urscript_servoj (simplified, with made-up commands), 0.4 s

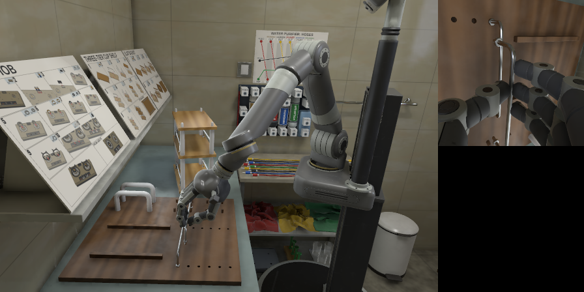R joints -61 27 3 106 -56 35 70, 428 525 134, 49 20 -85, 79 32 53, 0, tips 0 -13 175, 30 11 178, 0 11 178, -30 10 178. Torso joints 693. Camera 68 1226 647, 34 -88 -33, -93 -37 3
servoj([-1.0617, 0.4646, 0.0574, 1.8536, -0.9700, 0.6164, 1.2141])
rq_move(255)
set_thumb([0.000, -0.013, 0.175])
set_index([0.030, 0.011, 0.178])
set_middle([0.000, 0.011, 0.178])
set_ring([-0.030, 0.010, 0.178])
set_torso([0.693])

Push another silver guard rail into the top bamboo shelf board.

servoj([-0.8571, 0.3174, 0.1480, 1.8475, -0.7879, 0.6860, 0.8314])
set_thumb([0.000, 0.006, 0.165])
set_index([0.030, 0.001, 0.173])
set_middle([0.000, 0.000, 0.174])
set_ring([-0.030, -0.001, 0.174])
